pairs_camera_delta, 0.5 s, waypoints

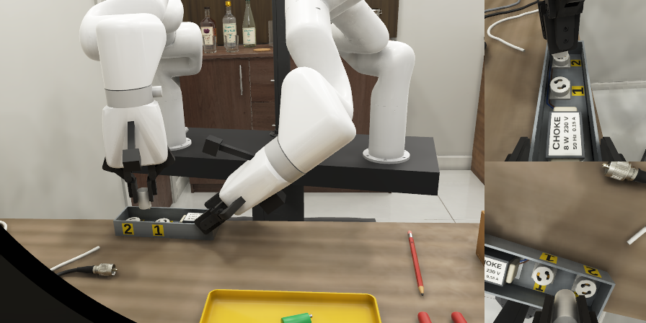R -174 44 824, 5 94 35, -99 10 -11, 19. L -50 89 825, -74 57 36, 18 -34 92, 60. Camera 1203, -5 -94 -34

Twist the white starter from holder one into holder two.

R: position x=-26 y=+11 z=+9 rotation rx=+2.4 ry=+43.2 rz=+16.4 grip=-19 | L: position x=+0 y=+2 z=+1 rotation rx=+0.1 ry=+0.0 rz=-0.1 grip=-20
